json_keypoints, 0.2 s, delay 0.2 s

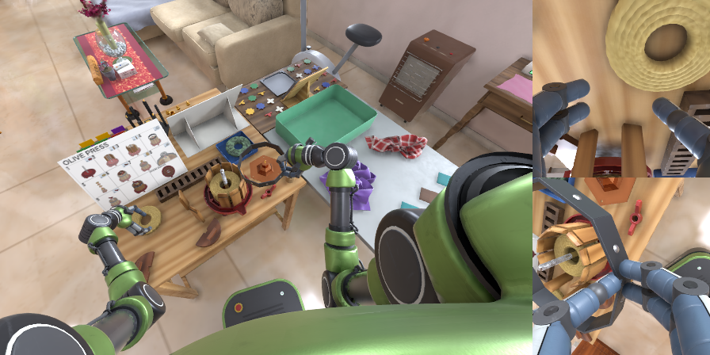R 488 -203 1103, 30 23 -92, -60 -71 -37, 0, tips 0 -7 145, 12 7 146, -12 7 146. L 552 391 852, 8 -31 -95, 98 17 2, 56, tips 0 37 145, 12 -36 146, -12 -36 146. Base. Camera 99 -18 1757, 49 -14 -86, -28 -96 0
{"right": {"points": [451.7, -230.6, 1213.6, 493.8, -195.5, 1106.3, 481.8, -209.7, 1098.8], "thumb": [0.0, -7.3, 145.0], "index": [11.5, 6.9, 145.7], "middle": [-11.5, 7.2, 145.9]}, "left": {"points": [542.8, 428.6, 965.1, 589.6, 397.8, 852.4, 514.8, 384.6, 850.6], "thumb": [0.0, 37.1, 144.8], "index": [11.5, -36.0, 146.2], "middle": [-11.5, -36.0, 146.2]}, "base": [0.0, 0.0, 0.000]}

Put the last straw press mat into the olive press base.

{"right": {"points": [450.8, -231.2, 1214.3, 493.6, -195.3, 1107.6, 481.7, -209.5, 1099.9], "thumb": [0.0, 15.9, 131.1], "index": [11.5, -10.1, 136.7], "middle": [-11.5, -10.0, 137.3]}, "left": {"points": [536.0, 451.7, 941.7, 585.9, 426.5, 828.9, 512.2, 406.1, 826.8], "thumb": [0.0, 37.3, 144.9], "index": [11.5, -36.3, 146.3], "middle": [-11.5, -35.7, 146.2]}, "base": [0.0, -0.1, 0.000]}
